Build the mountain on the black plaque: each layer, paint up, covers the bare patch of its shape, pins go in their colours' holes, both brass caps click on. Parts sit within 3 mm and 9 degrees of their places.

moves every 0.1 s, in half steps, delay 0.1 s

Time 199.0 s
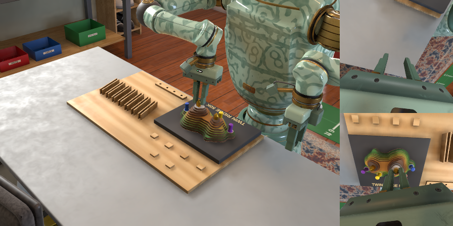C535 R525663503496600493413500550015e484615564 L584656444500600500566500575044e656603441

hold
hold
R500502500500500500510
R500502500500500500507
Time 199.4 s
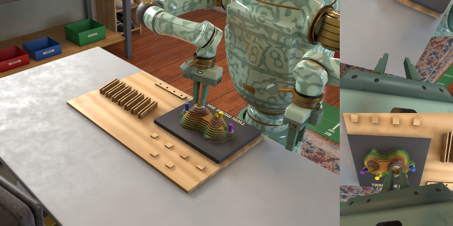C535 R525664503496600493413500550016e484615564 L584656444500600500566500575044e656603441

hold
hold
R502500502
R500492502506500496500
R498484502514500492500
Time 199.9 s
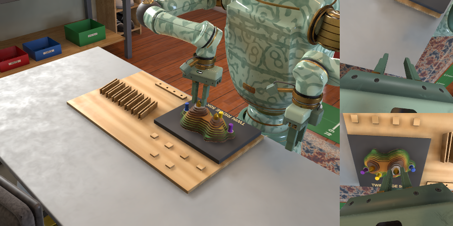C535 R525664504496600494413500550022e484615564 L584656444500600500566500575044e656603441

R490482506
R484486512504500498500
R484496512
R488504508
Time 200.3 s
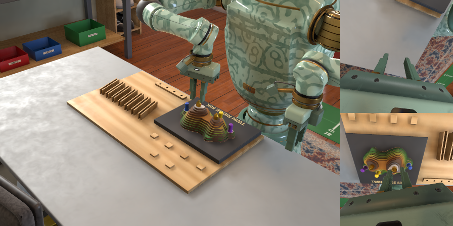C535 R522660505500600500413500550022e483612565 L584656444500600500566500575044e656603441

R496516504
R500522502
R500526502
R500528500
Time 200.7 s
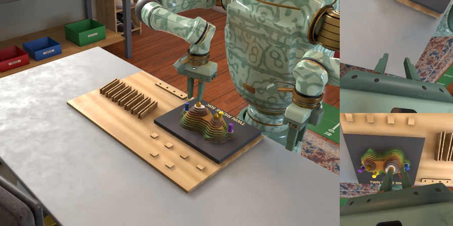C535 R521661505500600499413500550022e482613566 L584656444500600500566500575044e656603441

hold
R500526502
R500514502e502504496
R502500500
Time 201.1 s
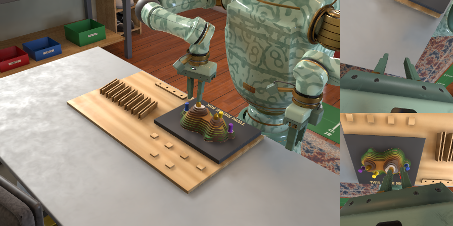C535 R521661505500600499413501550022e482613566 L584656444500600500566500575044e656603441

R510500496
R518504490
R520516490
R512524494
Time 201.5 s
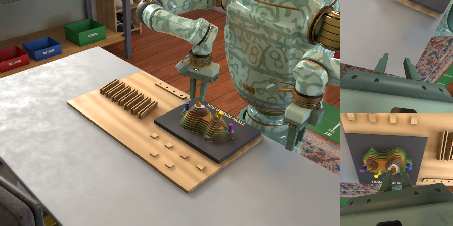C535 R524662504500600500413500550022e484614563 L584656444500600500566500575044e656603441

R506520498
hold
hold
R500500500500500500497
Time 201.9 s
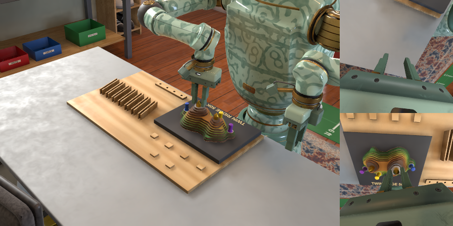C535 R525664503500600500413500550022e485615563 L584656444500600500566500575044e656603441

R500502500500500500496
hold
R500502502500500500497
hold
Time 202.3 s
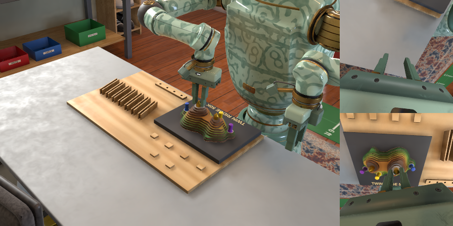C535 R525664503500600500413500550016e485615563 L584656444500600500566500575044e656603441

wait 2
R500498502
R500494500
R500492500
R500492500
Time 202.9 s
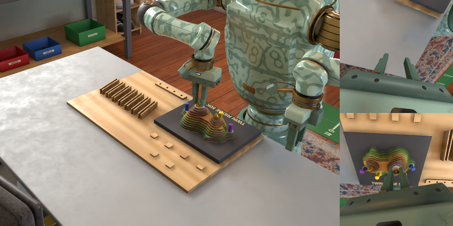C535 R525664503500600500413500550016e485615563 L584656444500600500566500575044e656603441

hold
hold
R502502502500500500497
hold
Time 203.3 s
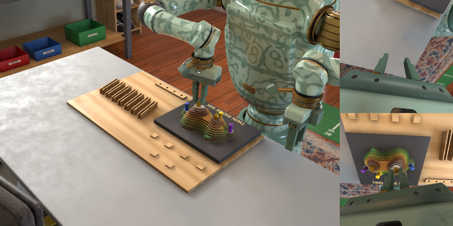C535 R525662503500600500413500550015e485614563 L584656444500600500566500575044e656603441

hold
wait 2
R500504502500500500512
hold
hold
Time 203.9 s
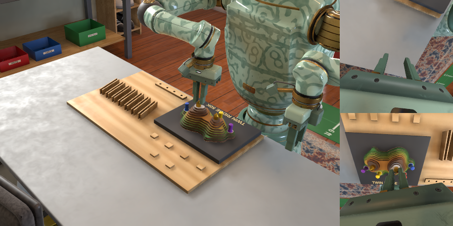C535 R525662503500600500413500550024e484614563 L584656444500600500566500575044e656603441

hold
R500492500
R500476502
R498456516500500500540
R494436536500500500540
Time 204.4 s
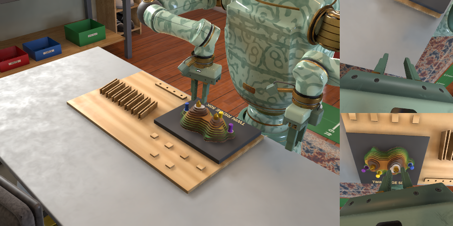C535 R524660504500600500413500550024e484613563 L584656444500600500566500575044e656603441

R487426554500500500536
R483428570
R483442568
R487462552
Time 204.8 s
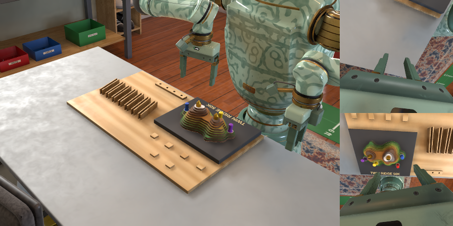C535 R522646514499600499413500550090e479604570 L584656444500600500566500575044e656603441

R494480530
hold
hold
hold
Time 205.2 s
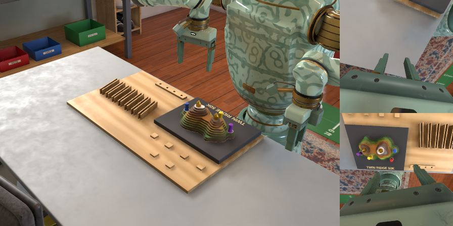C535 R520640521500600500413500550090e477600576 L584656444500600500566500575044e656603441

hold
hold
hold
hold
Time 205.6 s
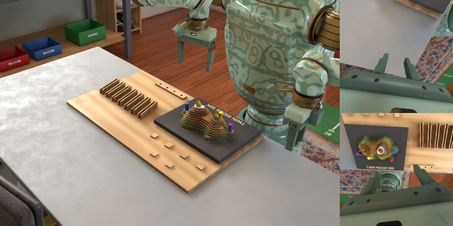C535 R520640521500600500413500550090e477600576 L584656444500600500566500575044e656603441

hold
hold
hold
hold
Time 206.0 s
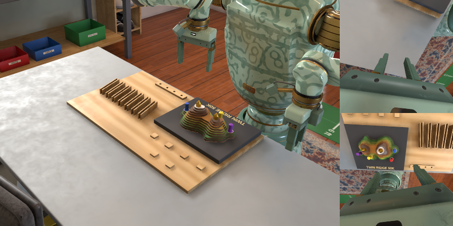C535 R520640521500600500413500550090e477600576 L584656444500600500566500575044e656603441

done
